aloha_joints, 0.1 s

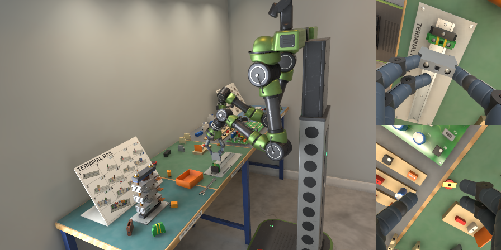R joints -8 9 117 -33 -100 -136, 516 -220 160, -1 0 -100, -64 77 1, 52, tips 0 -35 146, 12 34 147, -12 34 147. L joints -13 -16 136 -17 -84 -159, 385 188 118, -3 3 -100, 97 22 -3, 29, tips 0 24 145, 12 -28 147, -12 -16 144. Torso joints 657. Base. Camera -297 1515 779, 52 -80 -31, -85 -51 -10
[-0.221, -0.286, 2.369, -0.298, -1.473, -2.771, 0.23, 0.000, 0.024, 0.145, 0.012, -0.028, 0.147, -0.012, -0.016, 0.144, -0.137, 0.152, 2.045, -0.584, -1.750, -2.369, 0.41, 0.000, -0.035, 0.146, 0.012, 0.034, 0.147, -0.012, 0.034, 0.147, 0.657, 0.000, 0.000, 0.000]

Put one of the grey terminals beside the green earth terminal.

[-0.224, -0.317, 2.351, -0.307, -1.412, -2.751, 0.12, 0.000, 0.016, 0.143, 0.012, -0.012, 0.143, -0.012, -0.017, 0.145, -0.137, 0.152, 2.046, -0.584, -1.750, -2.369, 0.41, 0.000, -0.035, 0.146, 0.012, 0.034, 0.147, -0.012, 0.034, 0.147, 0.657, 0.000, 0.000, 0.000]
